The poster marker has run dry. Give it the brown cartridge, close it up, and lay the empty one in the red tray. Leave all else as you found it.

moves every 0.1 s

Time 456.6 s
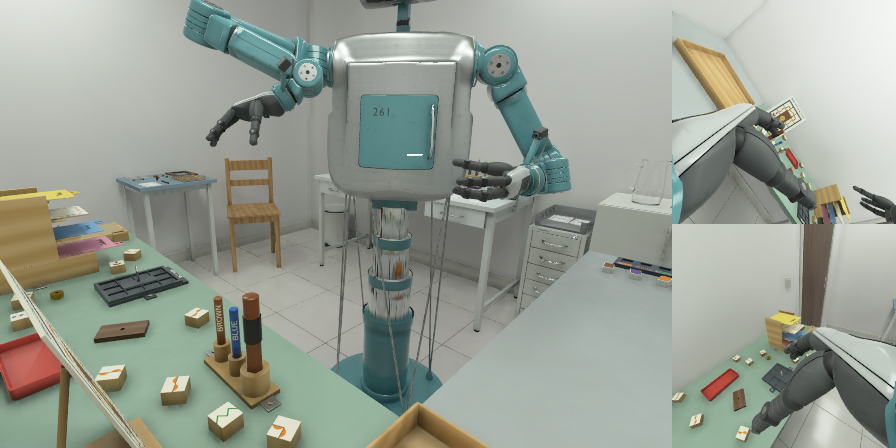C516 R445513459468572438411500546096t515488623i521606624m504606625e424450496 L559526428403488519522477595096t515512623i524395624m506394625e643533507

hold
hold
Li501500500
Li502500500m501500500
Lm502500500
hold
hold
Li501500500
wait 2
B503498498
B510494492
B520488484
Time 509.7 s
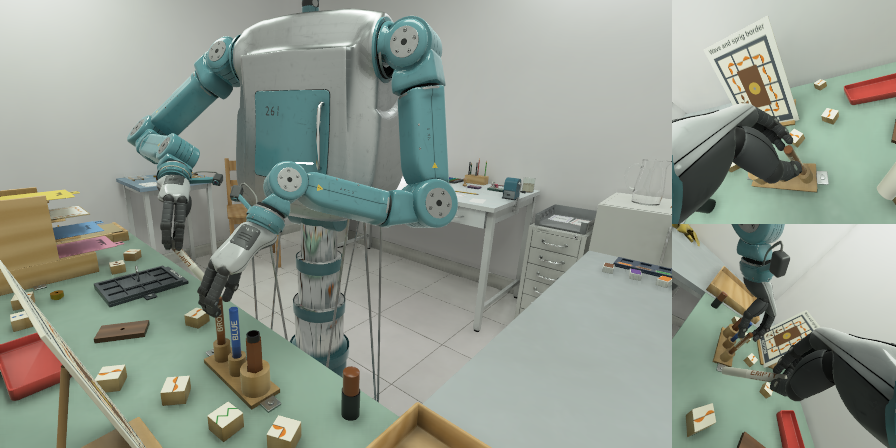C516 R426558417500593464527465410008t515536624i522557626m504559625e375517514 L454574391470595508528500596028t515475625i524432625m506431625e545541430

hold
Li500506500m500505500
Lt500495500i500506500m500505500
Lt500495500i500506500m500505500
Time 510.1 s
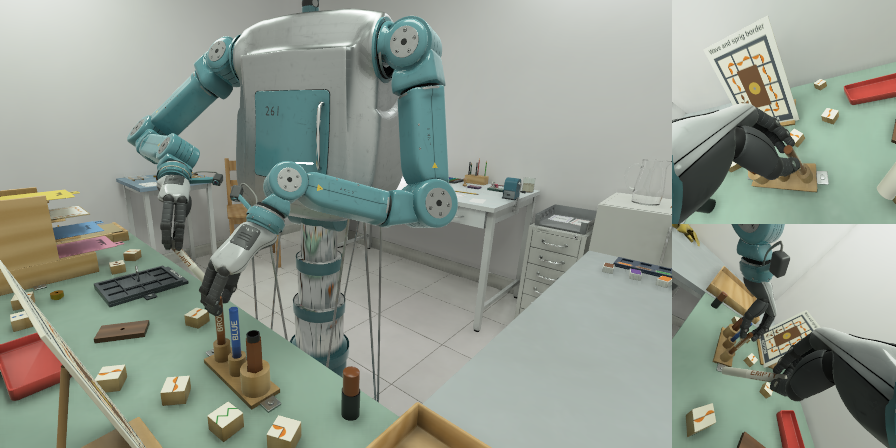C516 R426558417500593464527465410008t515536624i522557626m504559625e375517514 L454574391470595508528500596016t516469625i524438626m506437625e545541430

Lt500495500i500506500m500505500
Lt500495500i500506500m500505500
Lt499500500i499501500m500505500
Rt502511497i499491496m501497499 Lm500505500
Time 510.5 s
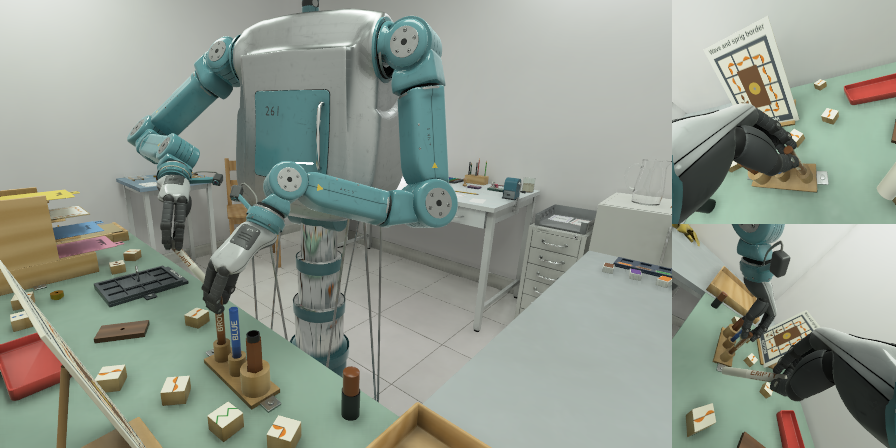C516 R426558417500593464527465410008t515536624i522557626m504559625e375517514 L454573391470595508528500596008t515466625i525443626m507443626e545541430

Lt500495498i499504498m500501499
Lt501489497i499506498m500501498
Lt501488497i499506499
L500499500m499503499
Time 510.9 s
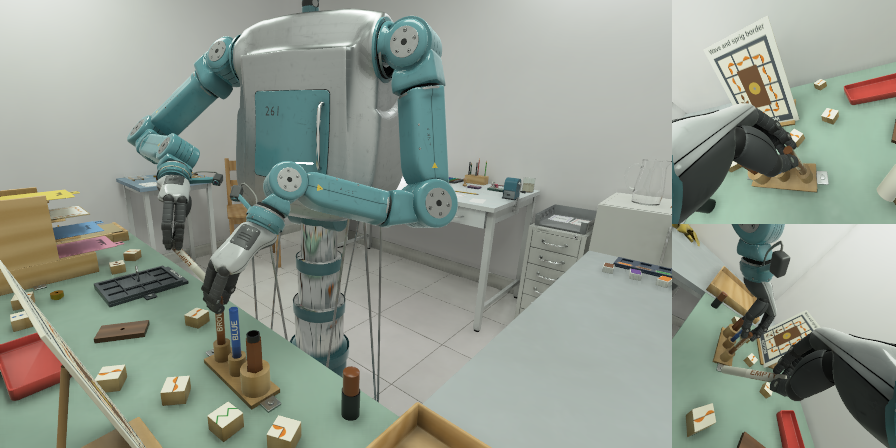C516 R426558417500593464527465410008t515535625i522557625m505559625e375517514 L454574391470595508528500596007t515464625i524443626m507442625e545541430

L500496500t501491498i499507498
L500489500
L500480500
L501472498498500502500t502490497m500503498
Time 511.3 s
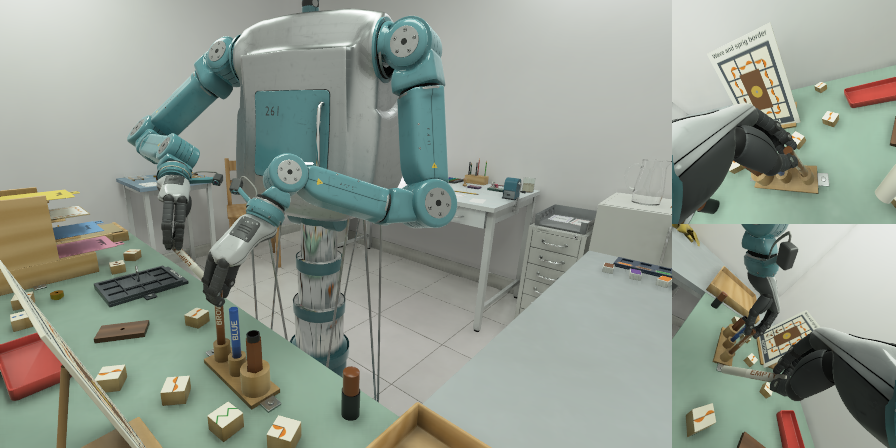C516 R426558417500593464527465410008t515535625i522557625m505559625e375517514 L454569391470595508528500596006t514464625i525444626m506443625e544541429

L504466495496500505500
L509463490492500508500e515495493
L515463485489500511500
L523467482488500512500t503490497m500504499
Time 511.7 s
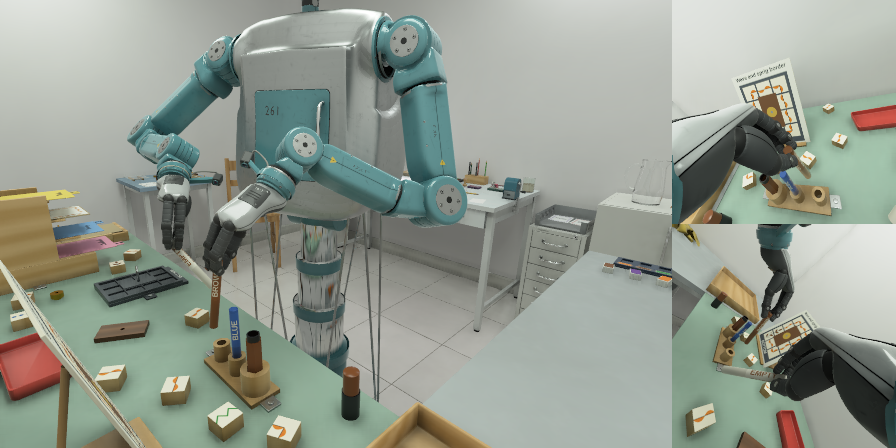C516 R426558417500593464527465410008t515535625i522557625m505559625e375516514 L457554386459591498527514595005t514464625i525444626m506443625e550540427

Rt503512496i499491497 L531474483489500512500i498507497
L537484486491500510500t503488496i498508497m500505498
L541494491494500507500m500504498
L536500495496500504500e544481510
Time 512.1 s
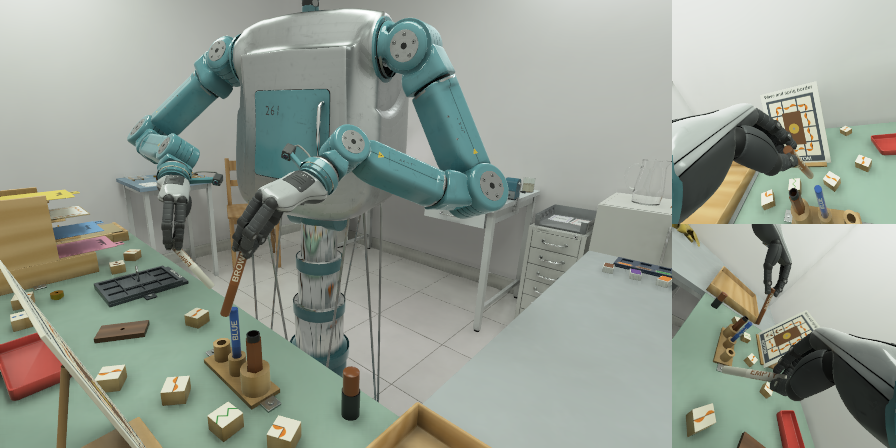C516 R426558417500593464527465410008t515536624i522557625m505559625e375516514 L471546380447584487524530592005t515464625i525444626m506444625e570534430

L525503498498500502500e530485508
L514503499499500501500e517491505
L507502499e508496503
Le502499501
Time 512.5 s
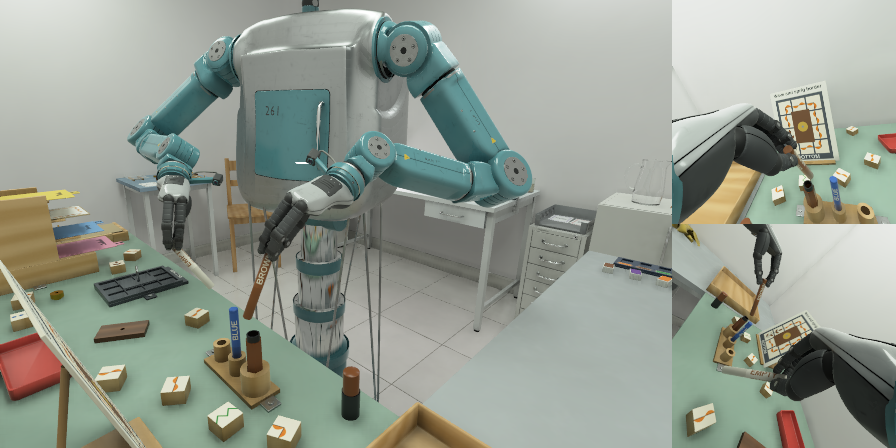C516 R426558418500593464527465410008t515536624i522557625m505559625e375517514 L479547379445582485523532592005t515464625i525444626m506443625e579529432

hold
hold
hold
L500505501498498497500
L501510501496496495500
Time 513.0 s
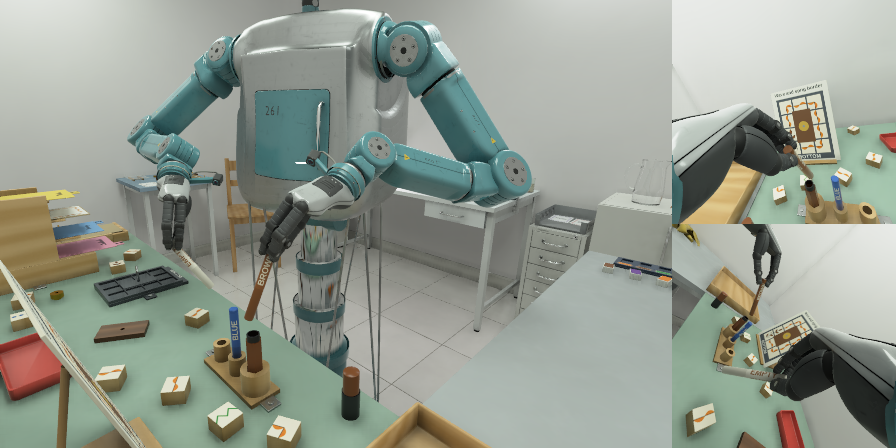C516 R426558417500593464527466410008t515536624i522557625m505559625e375517514 L479547379446583484523533592005t515464625i525444626m506443625e579530433

L501511501496497496500
L500510501
L500508500
L500505500
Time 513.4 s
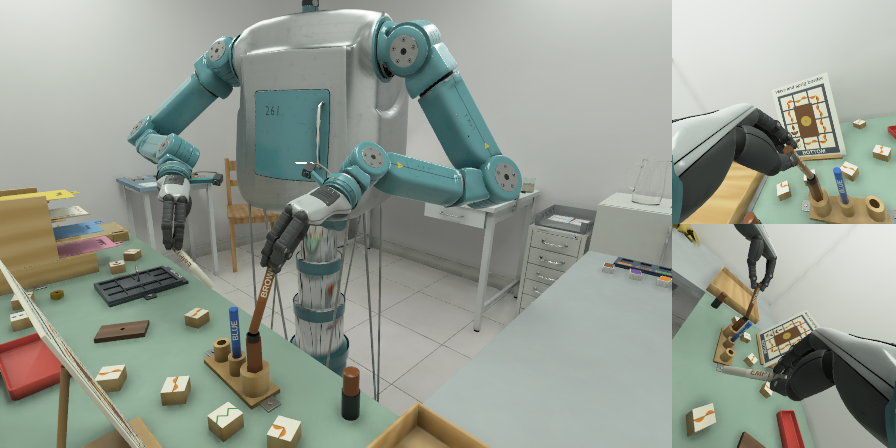C516 R426558417500593464527465410008t515536624i522557625m505559625e375517514 L479552379450584480522535591005t515464625i525444626m506443625e577532437

L501502501501500499500
L501500501502500498500
L497497496506500494500
L491496491510500490500
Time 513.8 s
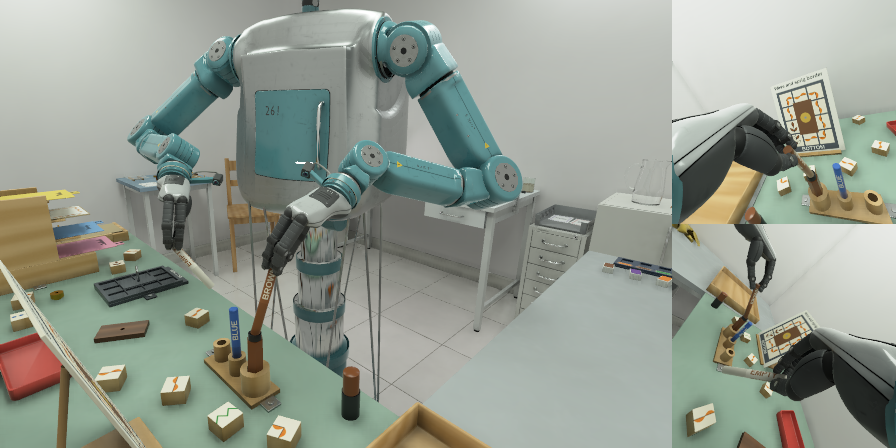C516 R426558418500593464527465410008t515536624i522557625m505559625e375517514 L479552379453587483523530592005t515464625i525444626m506443625e576532434

L487496488511500488500
L487497488511500488500e469501462
L487497488512500488500
L488498489511500489500
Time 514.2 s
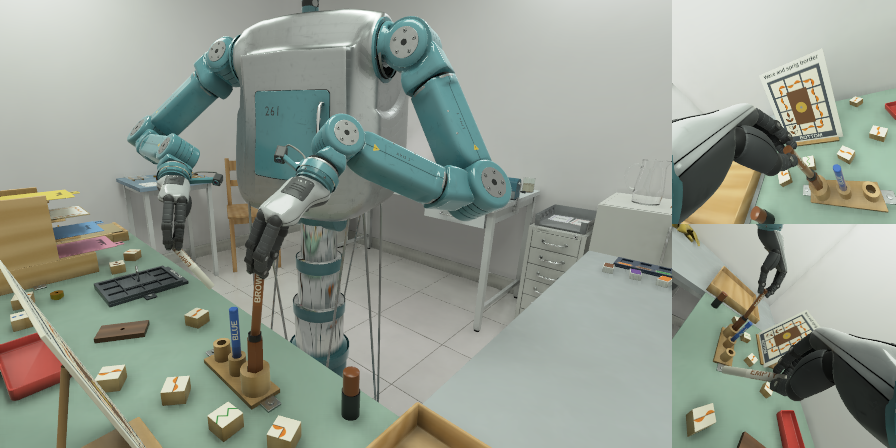C516 R426558418500593464527466410008t515536624i522557625m505559625e375517514 L474551374469595498526510596005t515464625i525444626m506443625e562533418

Rt503511497 L491500493507501493500
L496502497
R500500500 L499505499
L500510500t503489497i497509497
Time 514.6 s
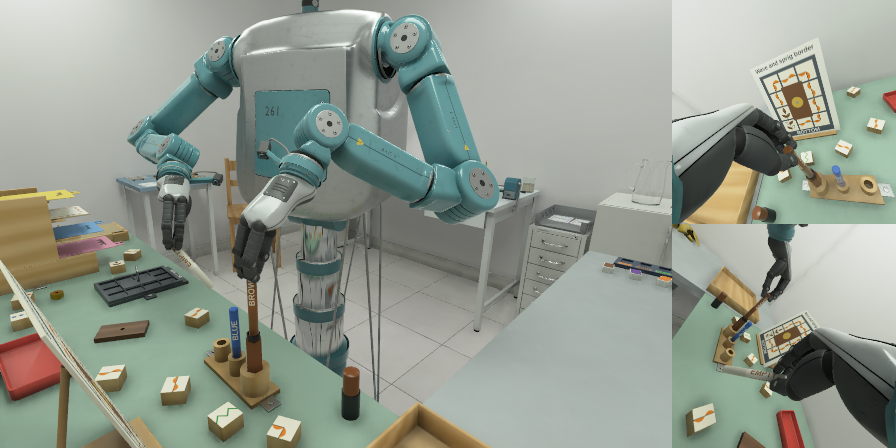C516 R426558417500593464527465410008t515535625i522557625m505559625e375517514 L472552373476597504528503596005t515464625i525444626m506443625e557532414

L500518499
L500526499
L500531500
L500531500
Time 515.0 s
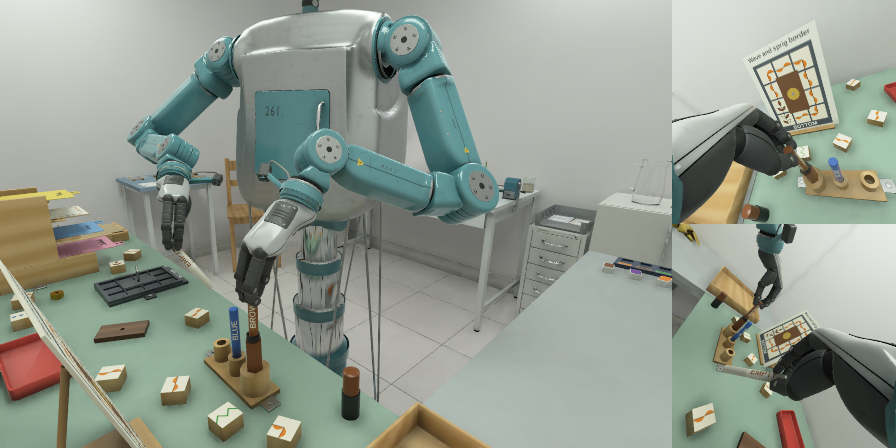C516 R426558417500593464527465410008t515535625i522557625m505559625e374517514 L472562372476597504528503596005t515464625i525444626m506444625e558534418

L500527500
L500521500
L500515501
L500509500
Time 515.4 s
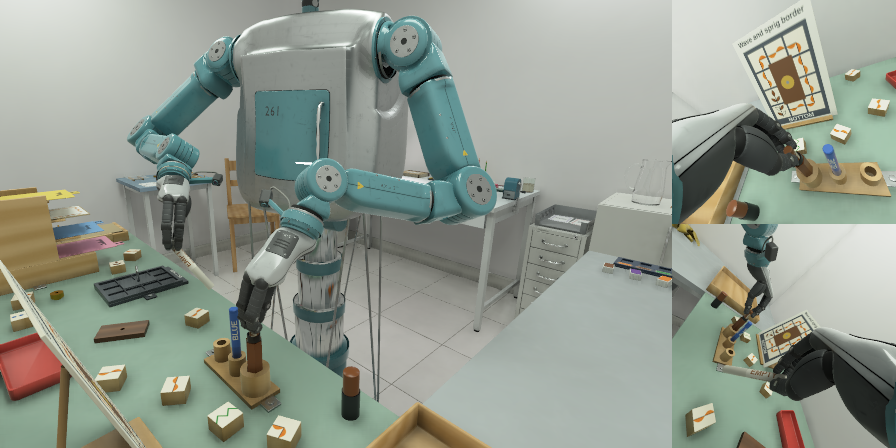C516 R426558417500593464527465410008t515535625i522557625m505559625e374517514 L472571373476597504528503596005t515464625i525444626m506444625e559535421

hold
L500501500
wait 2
L500500500t502494498i499505498m500502499
L500499500t499500500i500501500m500501500
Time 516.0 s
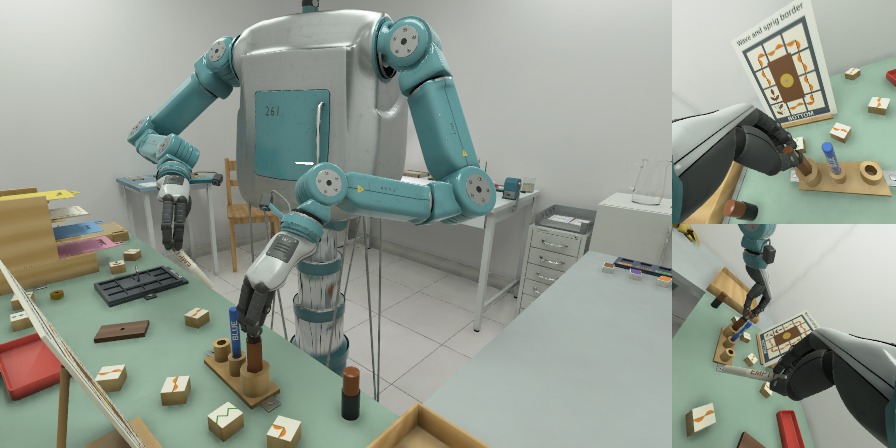C516 R426558417500593464527465410008t515535625i522557625m505559625e375517514 L472572373475597504528503596006t515464625i525443626m506444625e559536421

Lt500501500i500499500m500499500
L500498500t500501500i500498500m500498500
L500495500t500502500i499498500m500497500
L501491500t500503500i500497500m500496500
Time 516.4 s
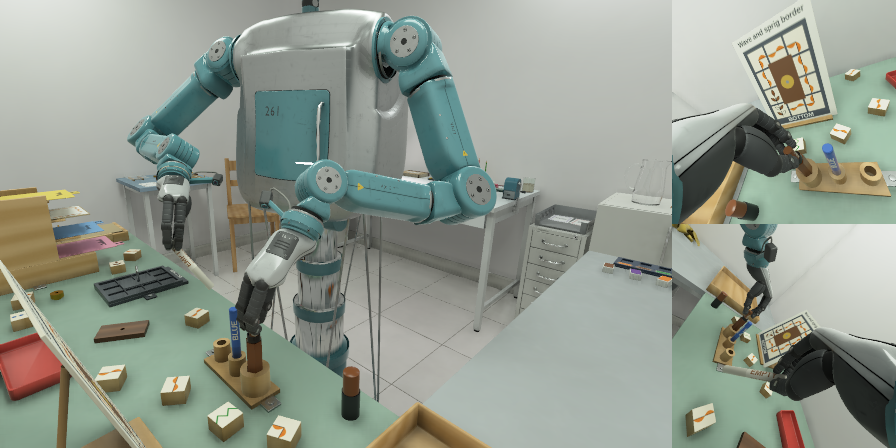C516 R426558417500593464527465410008t515535625i522557625m505559625e374517514 L472571373475597504528503596010t515467625i525441626m506441625e559535421

L505486498500500499500t500507499i499491499m500491500e504495493
L512484496499500497500t500511499i499487499m500487500e508492491
L524489493499500495500t500513499i499486499m500485500e516490492
L534498490499500493500t500510500m500491500e523488495
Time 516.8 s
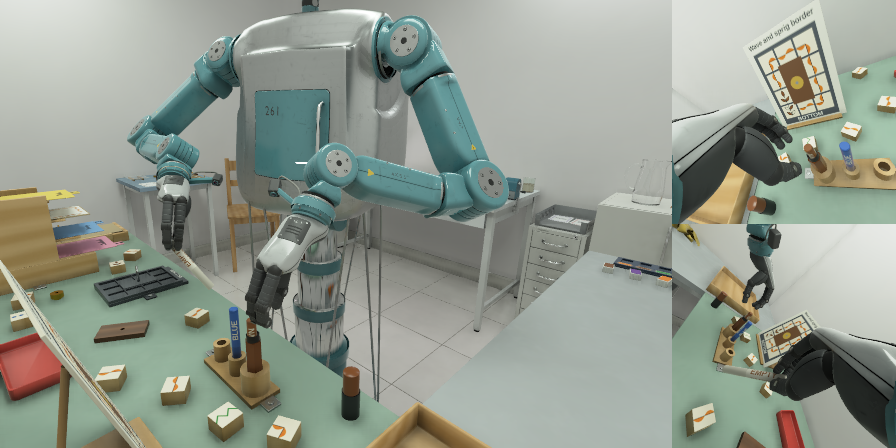C516 R426558417500593464527465410008t515535625i522557625m505559625e375517514 L480566370480598503528503596036t515478624i524427625m506427625e563533418

L542508487499500491500e528486497
L545514486499500490500e528484499
L544518487499500490500e526485501
L539518489498500491500e522486502
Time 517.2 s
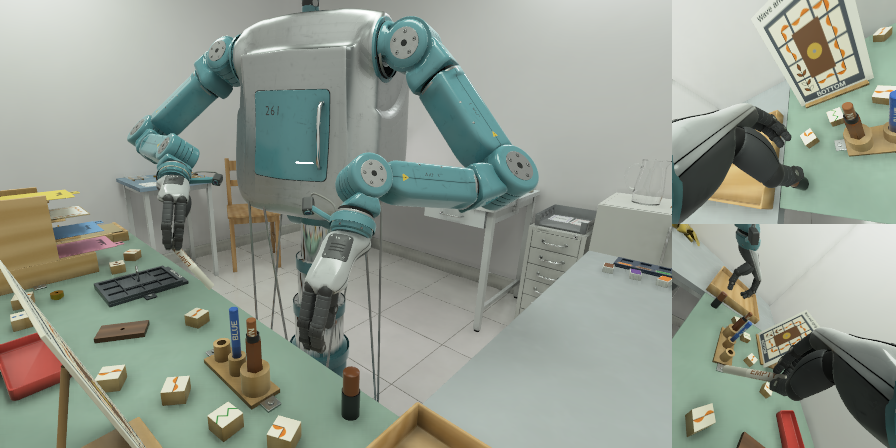C516 R426558417500593464527465410008t515535625i522557625m505559625e375516514 L498572365494600501528501596042t515482624i524425625m506425625e574526418

L529514491499499494500
L519508494499500496500
L510504497
L504502499500500499500
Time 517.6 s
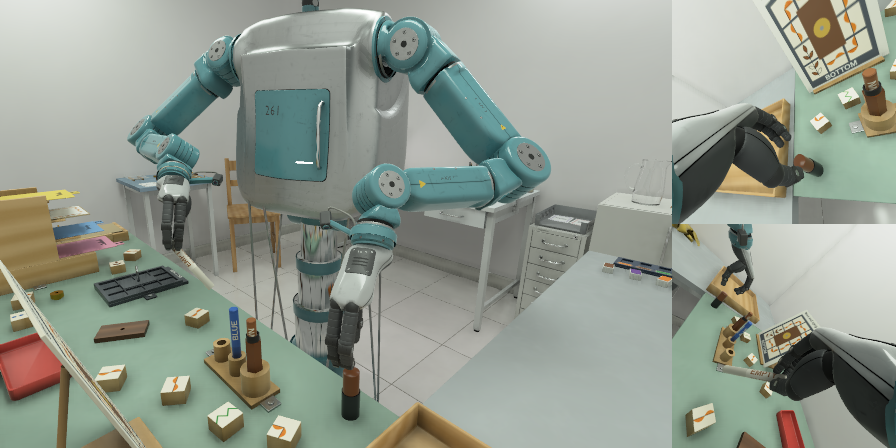C516 R426558417500593464527465410008t515535625i522557625m505559625e375516514 L506575362499600500528500596042t515482624i524425625m506425625e579523418

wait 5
L499500500
hold
hold
hold
L501505500t501498500
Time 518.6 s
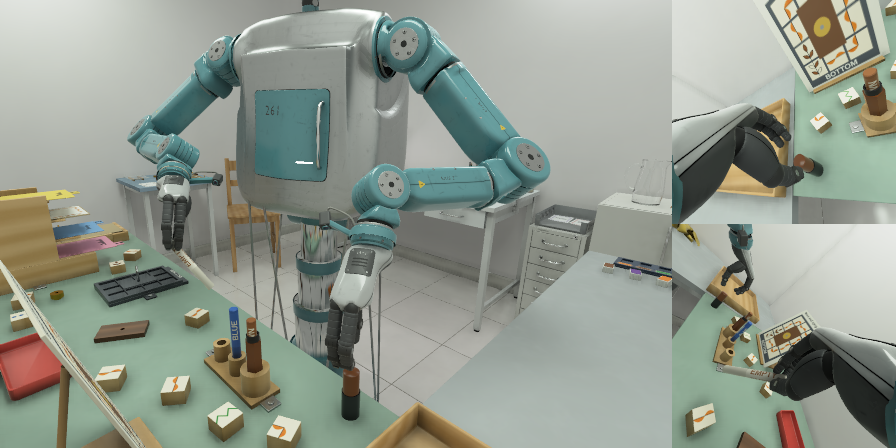C516 R426558417500593464527465410008t515535625i522557625m505559625e375516514 L506575362500600500528500596042t515482624i524425625m506425625e579523418

L502510499t501494499i500502500m500502500
L502518499t500498500i500500501m500500501
L502523500t500495500i500502500m500502500
L501527500t500501500m500501500
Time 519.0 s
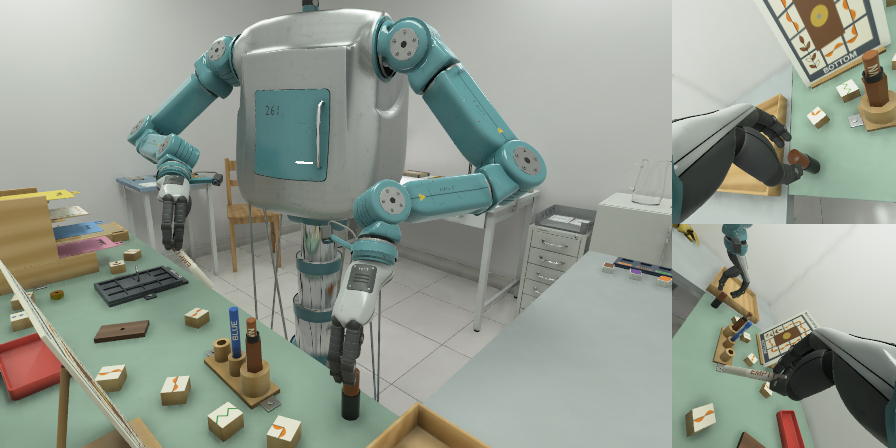C516 R426558417500593464527465410008t515535625i522557625m505559625e375516514 L506582362500600500528500596038t515478624i524425626m506426626e578525420

L500527500
L500524500
L500519500
L500513500
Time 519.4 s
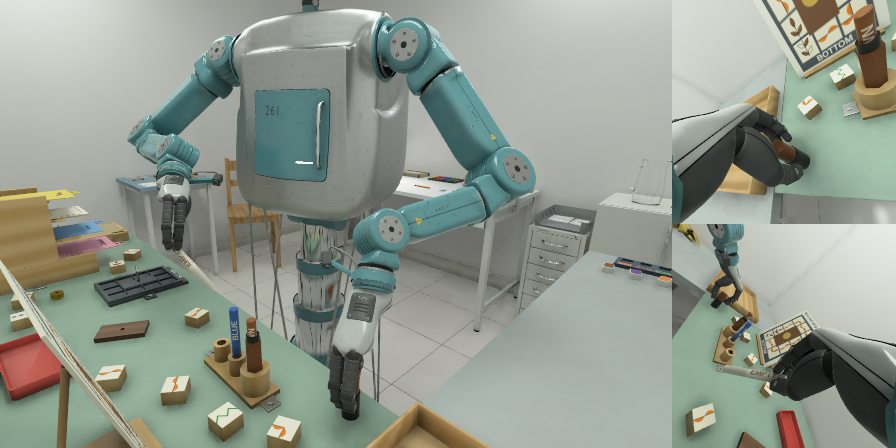C516 R426558417500593464527465410008t515535625i522557625m505559625e375516514 L507592362500600500528500596037t515479624i524427625m506427625e575528422

L500508500
L500504500
hold
hold
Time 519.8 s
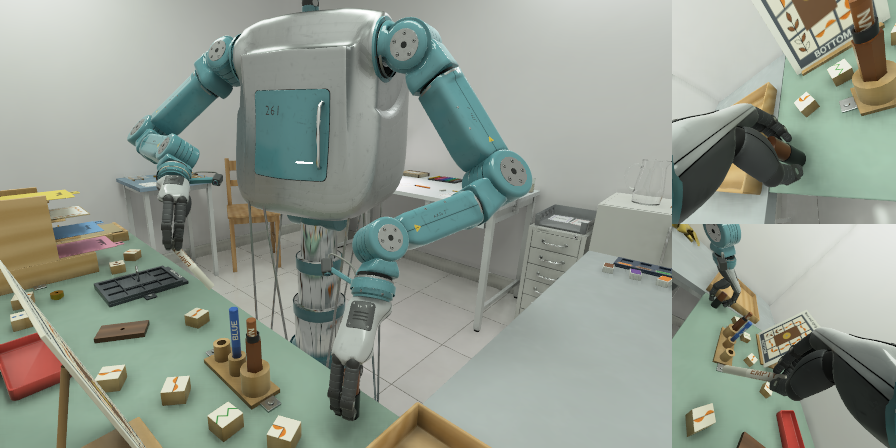C516 R426558417500593464527465410008t515535625i522557625m505559625e375516514 L506595362500600500528500596038t515479624i524427625m506427625e574529423

hold
Lt500496500i500504500m500505500
hold
Li500504500m500505500
Lt500497500i500504500m500505500
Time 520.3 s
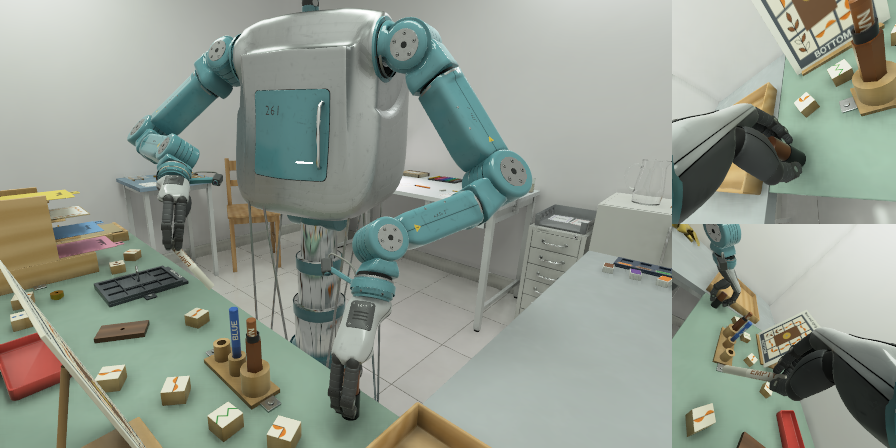C516 R426558417500593464527465410008t515535625i522557625m505559625e375516514 L506594362499600500528500596029t515476624i524431625m506432625e574529423

Lt500497500i500504500m500505500
Li500504500m500505500
Lt500497500i500504500m500505500
Lt500501500i500504500m500501500
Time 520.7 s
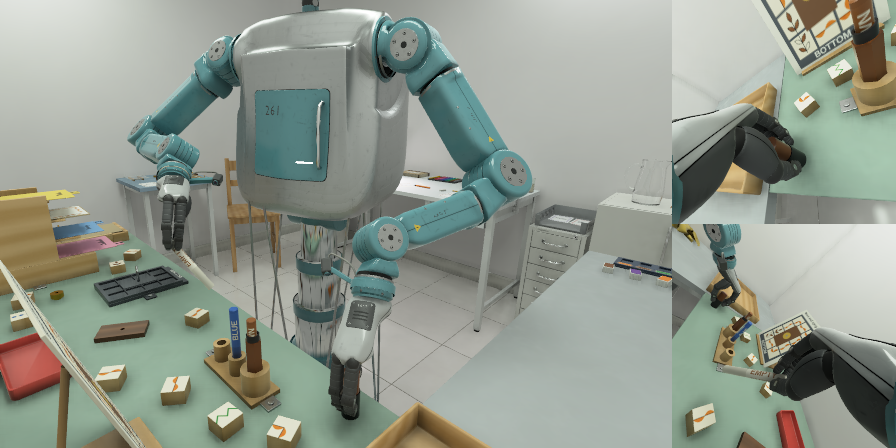C516 R426558417500593464527465410008t515535625i522557625m505559625e375516514 L506594362499600500528500596023t516474624i524436625m506437626e574529423

Li500504500
Li500505500m500499499
Li500505500
Lt500496499i500501499m500502499
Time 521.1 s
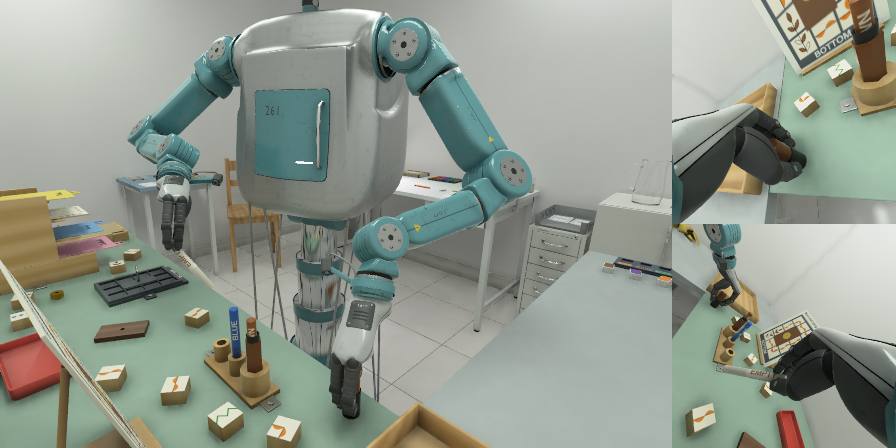C516 R426558417500593464527465410008t515535625i522557625m505559625e375516514 L506594362499600500528500596023t515476624i524440626m506436625e574529423

Lt501490498i499501499m500505499
Li499501499
L500499500i499503499
L500496500t500490498i499505498m500505498
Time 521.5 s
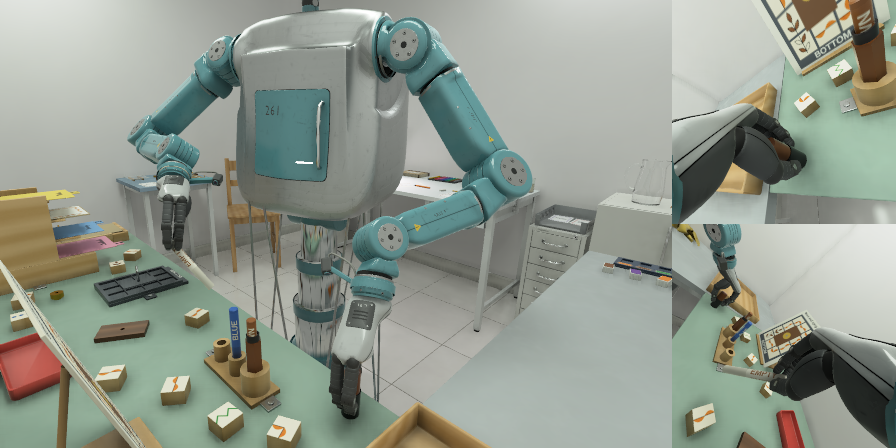C516 R426558417500593464527465410008t515535625i522557625m505559625e375516514 L506594362499600500528500596020t516473624i523439625m506437625e574529423

L500490500t501489497i499506498m500506497
L500482500
L496475502500497500500t501488498m499506498
L489470503500494500500e496501494
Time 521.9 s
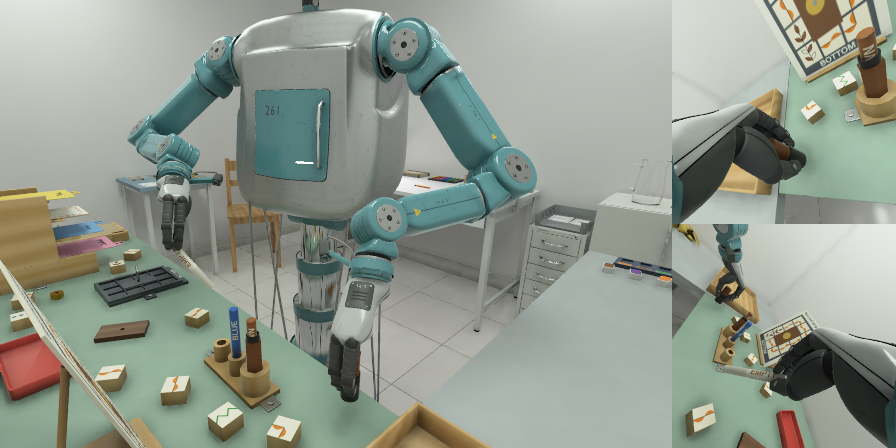C516 R426558417500593464527465410008t515535625i522557625m505559625e375516514 L505586362499600500525500597019t516473624i523439625m506438625e576527422

L481468505500491500500e485507494
L475467507500488500500e473513495
L470467509500485500500e463516496
L468468509500484500500t500488496m500507497
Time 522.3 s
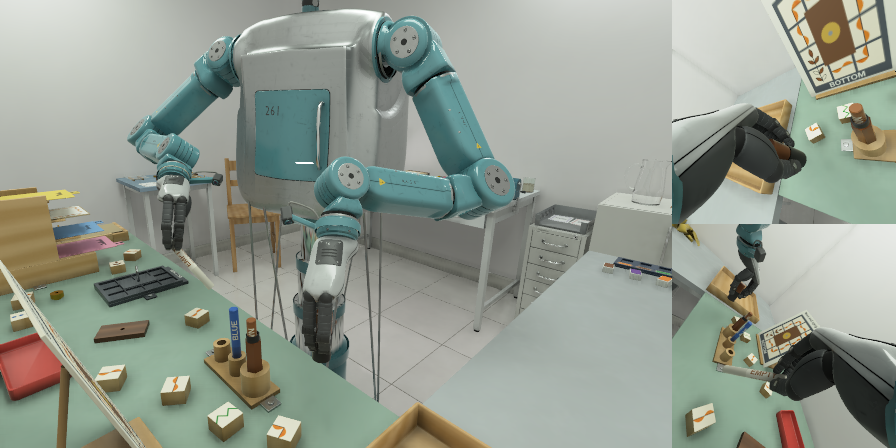C516 R426558417500593464527465410008t515535625i522557625m505559625e375517514 L494572366499600500507500600019t516473624i523439625m506438625e566532420

L467470509500484499500t500486496i499506498m500508497
L466473510501485499500t500484495i499507498m500509497
L465477510500485500500t500489497i499505499m500507498
L464483510500485500500
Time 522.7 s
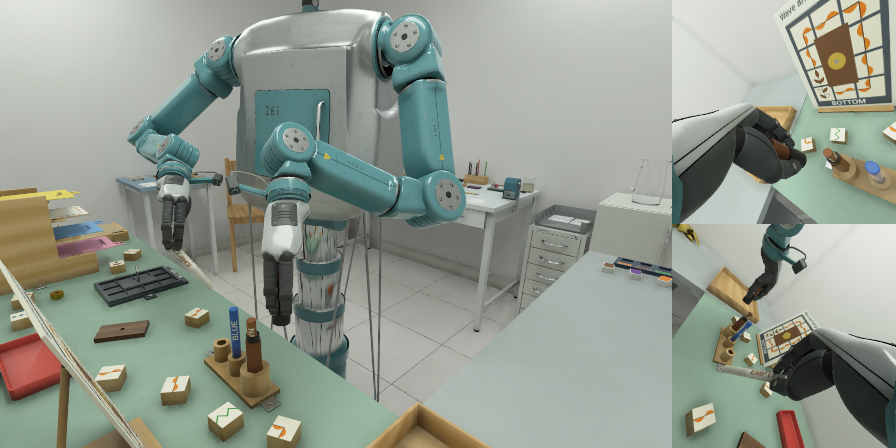C516 R426558417500593464527466410008t515535625i522557625m505559625e375516514 L480561370499600500484500599019t515473624i523439625m506438625e544537418

L469489509500488500500t500488497m500507497
L478495507500492500500t501486496i499506498m500508496
L487498504500495500500t501484496i499507498m500509496
Rm500498500 Lt500489497i500505498m500507497
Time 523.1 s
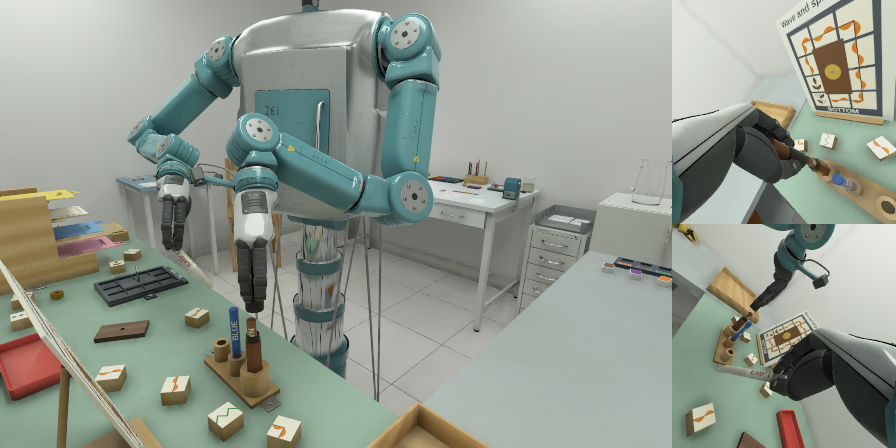C516 R426558417500593464527466410008t515535625i522557625m505559625e375517514 L471559372499600500473500596019t515473624i523440625m506438625e530537418

L498500500
hold
Li499504499
hold
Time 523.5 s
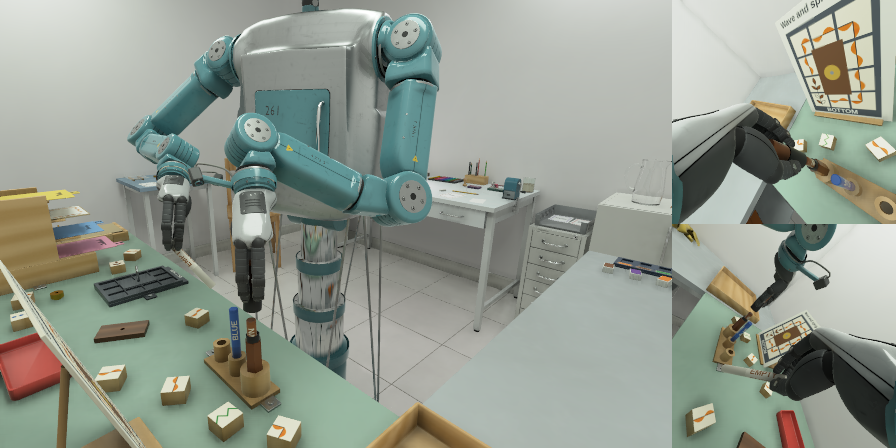C516 R426558417500593464527465410008t515535625i522557625m505559625e375516514 L471559372499600500473500596019t515473624i524440625m506438625e529537418

hold
hold
L500502500500496500500
L500505500500492500500e494500500
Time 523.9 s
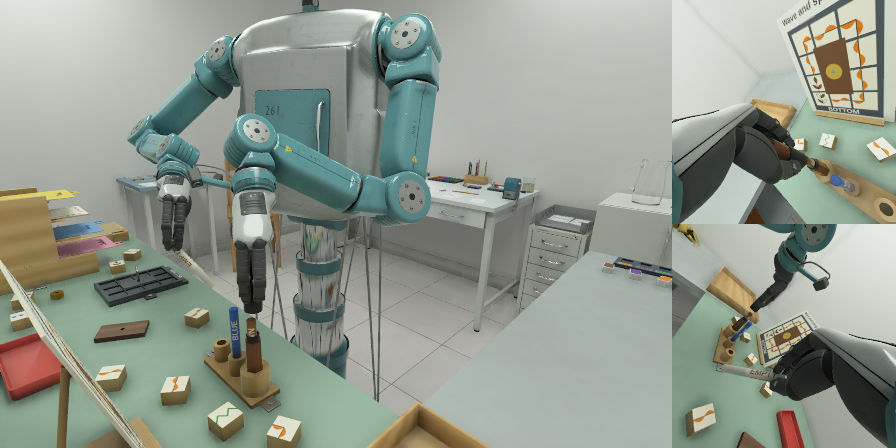C516 R426558417500593464527465410008t515535625i522557625m505559625e375516514 L471559372499600500469500595019t515473624i524440625m506438625e529537419

L500508500500488500500
L500510499500484500500
L500511499500482500500e481501510
L500511499500482500500e479501515
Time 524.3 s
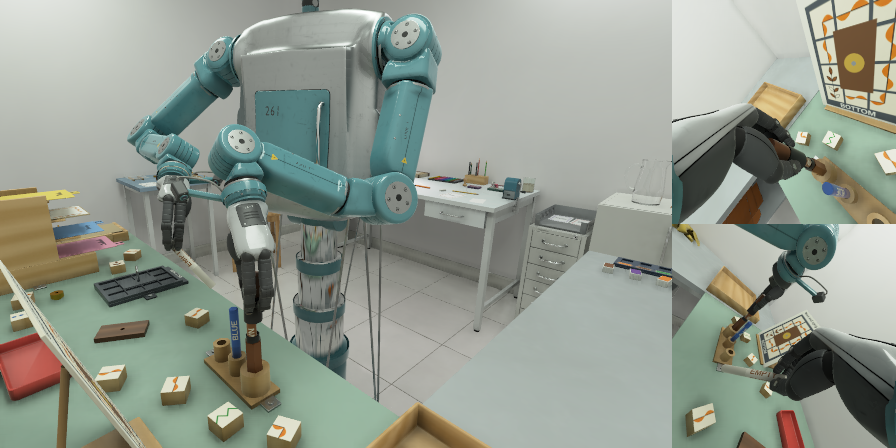C516 R426558417500593464527466410008t515535625i522557625m505559625e375517514 L471564372499600500448500585019t515473624i524440625m506438625e523537421

L500511500500483500500e479501516
L500511500500484500500e481500513
L500511500500489499500e488499506
L500509500500493499500e496499500
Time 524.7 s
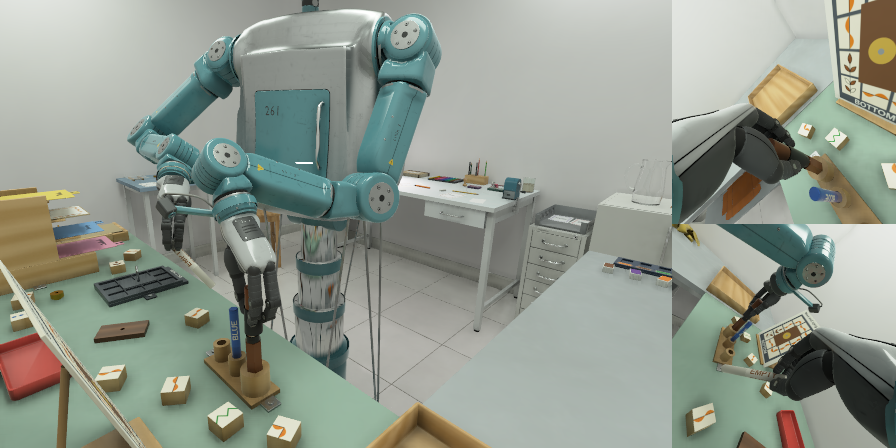C516 R426558417500593464527465410008t515535625i522557625m505559625e375517514 L471568372500600500432500573019t515473624i524440625m506438625e516537426

L500507500e501499497
L500505500e504500496
L500504500500504500500t502487497
L500504500500509500500t502485496i499505499m500508497
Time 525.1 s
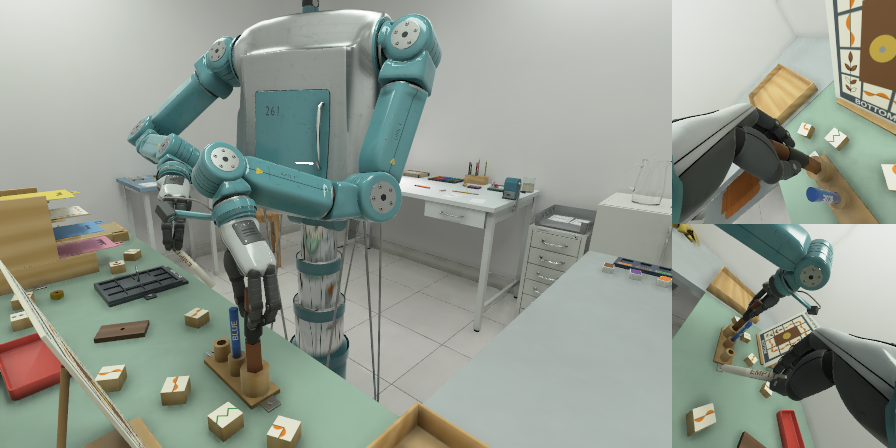C516 R426558418500593464527465410008t515535625i522557625m505559625e375517514 L471569372500600499433501574019t515473624i524440625m506438625e517537424

L500504500500516500500t502483495i499505498
L500504500501523500500t501482495i499506498m499509496
L500504499501536500500
L499502500500548500500t500486497i499505499m499508497
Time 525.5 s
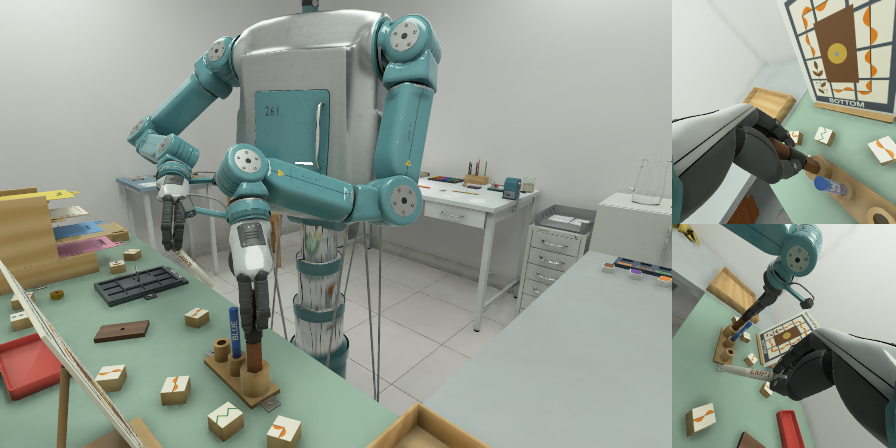C516 R426558417500593464527465410008t515535625i522557625m505559625e375517514 L471570371500600500469500595018t516473624i524440625m506438624e526539424

Rt502511496i499491497m500497498 L500501501500553500500t500484496i499506498m500508497
L500501501500554500500m500509497
L500501501500555500500t500483495m500509496
L500501501500555500500
